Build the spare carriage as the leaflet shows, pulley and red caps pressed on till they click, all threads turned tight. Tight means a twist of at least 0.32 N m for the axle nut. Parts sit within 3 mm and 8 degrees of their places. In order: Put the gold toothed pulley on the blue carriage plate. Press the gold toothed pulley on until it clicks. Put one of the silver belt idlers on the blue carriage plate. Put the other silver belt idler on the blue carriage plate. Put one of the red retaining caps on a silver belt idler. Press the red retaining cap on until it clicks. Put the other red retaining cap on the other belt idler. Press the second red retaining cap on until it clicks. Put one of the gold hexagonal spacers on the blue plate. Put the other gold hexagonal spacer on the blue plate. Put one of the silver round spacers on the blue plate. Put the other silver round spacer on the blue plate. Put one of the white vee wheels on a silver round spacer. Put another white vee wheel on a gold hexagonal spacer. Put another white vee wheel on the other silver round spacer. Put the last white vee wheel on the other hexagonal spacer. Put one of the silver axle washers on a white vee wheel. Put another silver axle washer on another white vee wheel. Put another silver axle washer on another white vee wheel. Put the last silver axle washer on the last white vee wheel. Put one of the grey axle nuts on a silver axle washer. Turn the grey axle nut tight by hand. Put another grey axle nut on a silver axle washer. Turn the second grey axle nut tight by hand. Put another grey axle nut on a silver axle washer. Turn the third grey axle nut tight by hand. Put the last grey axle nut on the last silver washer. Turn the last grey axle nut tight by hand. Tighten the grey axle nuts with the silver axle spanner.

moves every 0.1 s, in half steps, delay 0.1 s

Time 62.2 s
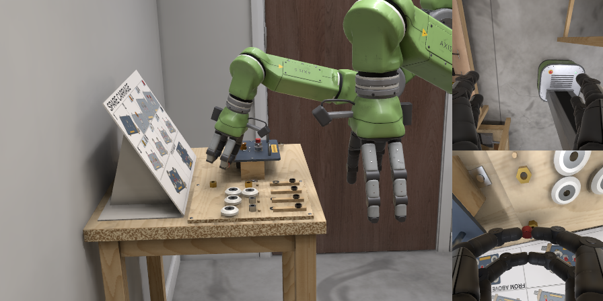C518 R492615586467594511467499406010t518487631i518513631m482506630r482494630e588571586 L550586450500600500501500600126t518574647i518426647m482426647r482574647e614550484

R559474584500532498500
R559486584500532498500
R557496581502532498500m500496498
R552504571502528498500
R540506554502522498500
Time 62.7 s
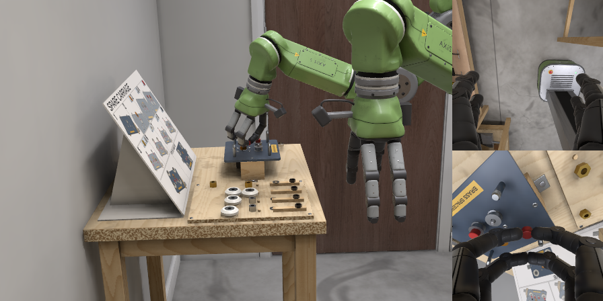C518 R506610608472594519442499418009t518487630i518512631m482506630r482494630e598573592 L550586450500600500501500600126t518574647i518426647m482426647r482574647e614550484

R526506534502514500500
R512504515t500503499i500496498m500498499r500503499
hold
R502500502
hold
